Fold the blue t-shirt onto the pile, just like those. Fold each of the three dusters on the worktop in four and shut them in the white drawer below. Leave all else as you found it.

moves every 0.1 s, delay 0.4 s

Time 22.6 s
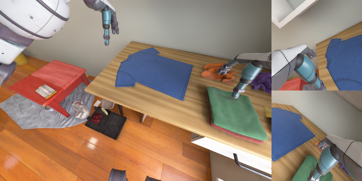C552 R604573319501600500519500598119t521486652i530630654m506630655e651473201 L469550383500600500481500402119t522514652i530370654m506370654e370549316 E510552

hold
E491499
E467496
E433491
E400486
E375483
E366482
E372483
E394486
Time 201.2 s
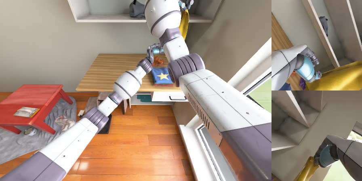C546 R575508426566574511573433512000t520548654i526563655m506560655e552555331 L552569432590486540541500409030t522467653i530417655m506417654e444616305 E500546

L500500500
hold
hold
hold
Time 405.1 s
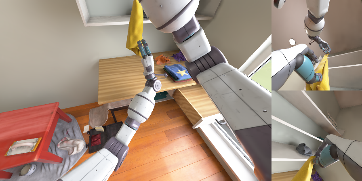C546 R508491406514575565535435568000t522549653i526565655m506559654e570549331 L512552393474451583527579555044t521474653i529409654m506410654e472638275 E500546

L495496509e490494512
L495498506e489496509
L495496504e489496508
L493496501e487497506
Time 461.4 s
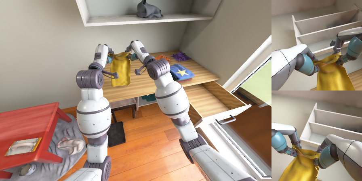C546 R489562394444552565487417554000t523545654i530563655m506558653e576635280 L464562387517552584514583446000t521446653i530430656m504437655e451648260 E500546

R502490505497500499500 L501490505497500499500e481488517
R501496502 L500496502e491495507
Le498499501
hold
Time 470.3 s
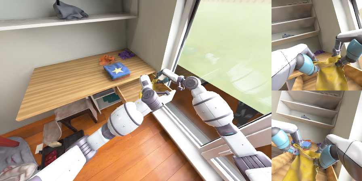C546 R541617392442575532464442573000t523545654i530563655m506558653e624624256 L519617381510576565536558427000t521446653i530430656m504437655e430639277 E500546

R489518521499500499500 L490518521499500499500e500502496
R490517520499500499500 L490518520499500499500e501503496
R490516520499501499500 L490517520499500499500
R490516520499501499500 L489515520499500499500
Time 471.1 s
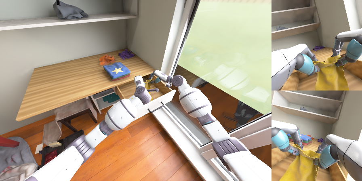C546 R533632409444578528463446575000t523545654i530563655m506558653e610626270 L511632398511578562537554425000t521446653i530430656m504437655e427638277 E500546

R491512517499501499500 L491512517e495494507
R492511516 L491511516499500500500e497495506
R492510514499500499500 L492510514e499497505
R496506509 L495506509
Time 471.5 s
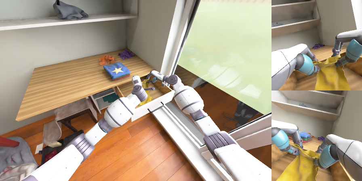C546 R529638417444579527462447576000t523545654i530563655m506558653e602626277 L507638407512579560538553424000t521446653i530430656m504437655e427637278 E500546

hold
hold
hold
hold
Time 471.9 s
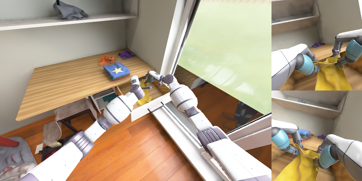C546 R525643424445580526462449577000t523545654i530563655m506558653e596625283 L503643413512580559538551423000t521446653i530430656m504437655e425635281 E500546

hold
hold
R499500500 L499500500
hold
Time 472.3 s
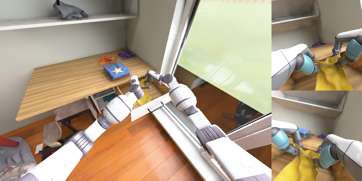C546 R525643425446580526462449577000t523545654i530563655m506558653e596624284 L503643414512580559537552423000t521446653i530430656m504437655e425635281 E500546

hold
hold
R499497501 L499497501
R498493501501500501500 L498493501500500499500
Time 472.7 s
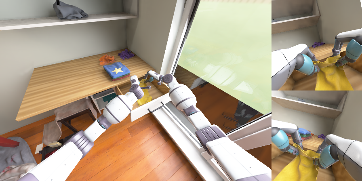C546 R525643425446580526462449577000t523545654i530563655m506558653e596624284 L503643414512580559537552423000t521446653i530430656m504437655e425635281 E500546

R497491502 L497490502
R497491503 L496490503
R497490505 L496490504
R496490505 L497491505
R496492506501500500500 L497491506501500500500
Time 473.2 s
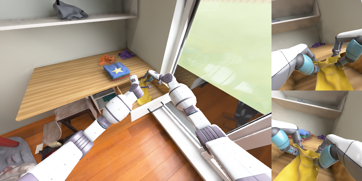C546 R524641425445579527462448577000t523545654i530563655m506558653e595624284 L502641414513579559538551423000t521446653i530430656m504437655e425635281 E500546

R496492506 L497492507
R497494507501500501500 L496494507501500501500
R497495506 L497495506e497495505
R498498504 L498497503e497496503
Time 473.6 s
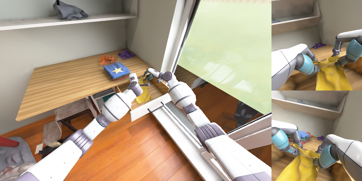C546 R523637427445579527462448577000t523545654i530563655m506558653e595623286 L501638416513579559538551423000t521446653i530430656m504437655e424634283 E500546

Le499498501
R500500500
hold
hold
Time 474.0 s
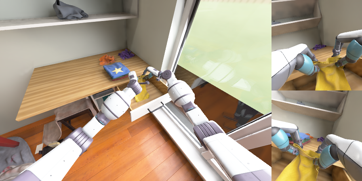C546 R522635430444578528463447576000t523545654i530563655m506558653e593622288 L499635419512579560537553424000t521446653i530430656m504437655e424632284 E500546

hold
R502503497 L502504498
R503506493500500499500 L503507494
R504510491499500499500 L505510491
R504511491499500499500 L505511491
R505513491498500499500 L505513492498500499500
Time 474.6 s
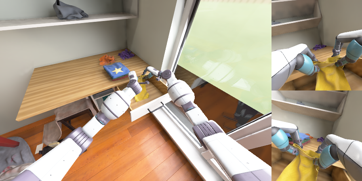C546 R521635430444578528463447576000t523545654i530563655m506558653e593622289 L499635419512579560538553424000t521446653i530430656m504437655e424632285 E500546

R505515492497500499500 L504515493497500498500
R504514493497500498500 L503515493497500498500e500503496
R503514494496500498500 L503515493497500499500e499502497
R502512495496500498500 L502512495497500499500
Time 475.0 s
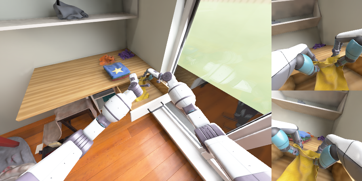C546 R523639426445579527462448577000t523545654i530563655m506558653e594623286 L501640416512579560538552424000t521446653i530430656m504437655e424634282 E500546

R501511497 L502511497497500498500
R501507499499500499500 L500506499498500499500
L500502499
hold
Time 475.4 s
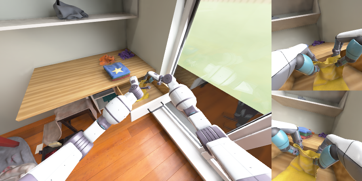C546 R525645423447582523461453579000t523545654i530563655m506558653e596624283 L503646413514581557539548421000t521446653i530430656m504437655e425636280 E500546

hold
R500500499
R500500497498500499500 L500501498498500499500
R501501494497501499500 L501501496497500498500
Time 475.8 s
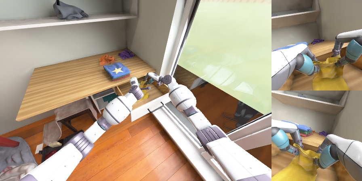C546 R525648423448583522461454580000t523545654i530563655m506558653e596624283 L503648412515582555539546420000t521446653i530430656m504437655e425636279 E500546

R502502493496501498500 L501501494496501498500
R502504491495501498500 L501503492495501498500
R502503490495501498500 L501504491495501498500
R502506489494501498500 L501506490494501498500
R501506489494501497500 L501506490494501498500
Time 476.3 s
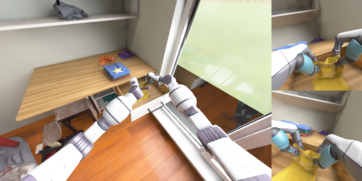C546 R525648422449583520461456581000t523545654i530563655m506558653e597624283 L503648411516583553540544419000t521446653i530430656m504437655e425636279 E500546

R501507488494501497500 L501506490494501497500
R502508488494500497500 L502508489493501497500e495500498
R502509488493500497500 L502509489493501497500
R502510488493501497500 L502510489494501497500
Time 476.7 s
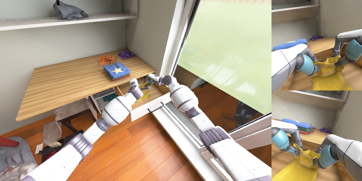C546 R526650417452586515461464585000t523545654i530563655m506558653e600624281 L504650407519586547540537416000t521446653i530430656m504437655e424637278 E500546

R502511488494501497500 L502512489494501497500
R501512488494500497500 L502512489494501497500
R501513489494500497500 L502513489494501497500
R501514490494500498500 L501514489494501498500
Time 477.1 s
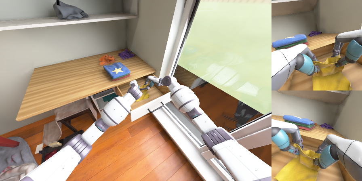C546 R527653412455589507461473588000t523545654i530563655m506558653e602624280 L504653402523589538540527412000t521446653i530430656m504437655e423637277 E500546

R501513491495500498500 L501514490494500498500
R501512491496500498500 L501512492495500498500
R501511492496501498500 L501510493496500498500e497501498
L500506496
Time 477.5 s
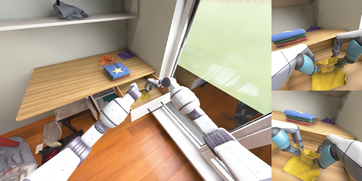C546 R528659407459591500461482590000t523545654i530563655m506558653e603624279 L505659397528591531540518410000t521446653i530430656m504437655e423639274 E500546

R501502499
L500500500
hold
hold
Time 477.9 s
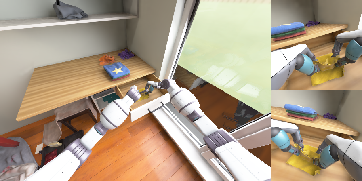C546 R528664403461592495461489591000t523545654i530563655m506558653e604624278 L506664393530592524540511409000t521446653i530430656m504437655e422640273 E500546

hold
Rt502527489i499483492m501497497 L500501500t503477490i499522491m503508495
R499501500t500509495i500500498m500511500 Lt502497497i500505496m502495498
Rt499488500i499517501m500519502 L500501499500501500500t501519501i501487499m501477502
R500502499t498480501i499521501m500523502 L500501499t500527501i500488498m500473501
Rt499478502i499518500m500516501 L500501499t500527501i500481499m501480499
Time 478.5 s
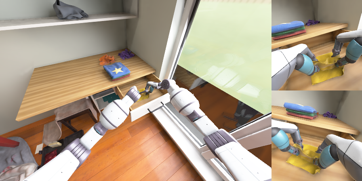C546 R528664402462592494461490592000t523545654i530563655m506558653e604624278 L506664393530592523540510409000t521446653i530430656m504437655e422640273 E500546

R501501499499499500500t499489500i500512499m500513500 L501501499499500499500t500513500i500489500m501493498
L501501499t500504500i500495500
R500501499 L500501499m500501500
R500501498500500499500 L500501498
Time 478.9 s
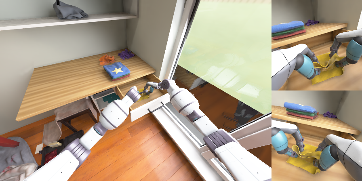C546 R528665402462592494461490592019t522537653i530577656m506577654e604625278 L506665393531592523539510408022t522461653i530421655m505417656e422640272 E500546

L500500498
R501500498499500499500 L501500498499500500500
R501500498498500499500 L501500498498500499500
R501500498497500499500 L501500497498500499500
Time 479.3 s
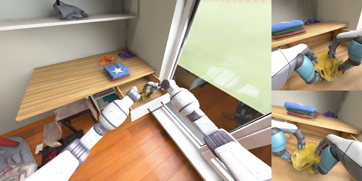C546 R528665402462592493460491591042t521527653i530589655m506589654e604624278 L506665392531592522539509408043t521474653i530411654m506410654e422640272 E500546

R501500497 L501500496498500499500
R502500495498500499500 L502500495497500499500
R502500494497500499500 L503500495497500499500
R502500494497500499500 L503500494497500499500
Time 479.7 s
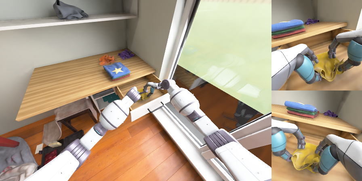C546 R529665401463593492460492592043t521526653i530589655m506589654e604624278 L506665391532592521539508408043t521474653i530411654m506411654e422640272 E500546

R503500493497500499500 L503500493497500499500
R504500492497500499500 L503500492497501499500
R504499492498500499500 L504500491498501499500
R504500491498500499500 L504500491498500499500
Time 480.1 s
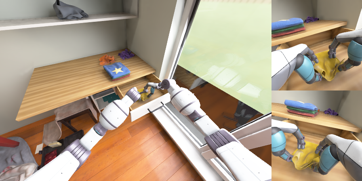C546 R530665399464593488460496592043t521526653i530589655m506589654e605624278 L507665389533593518539504408043t521474653i530411654m506411654e422640272 E500546

R504500490497500499500 L505500491497500499500
R505500490497500499500 L505499491497500499500
R505500490497500499500 L504500490497500499500
R505500489497500498500 L505500489497500499500e499501497
